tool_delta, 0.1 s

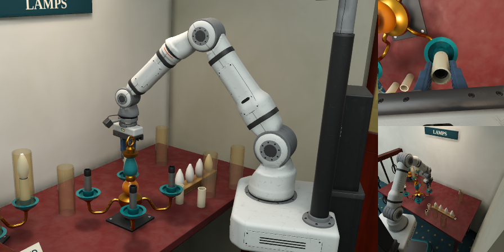R -197 627 1583, 0 100 0, -76 0 65, 30. Camera 809, 1 30 95, 100 -4 0

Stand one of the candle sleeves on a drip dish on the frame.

R500499511500500500495
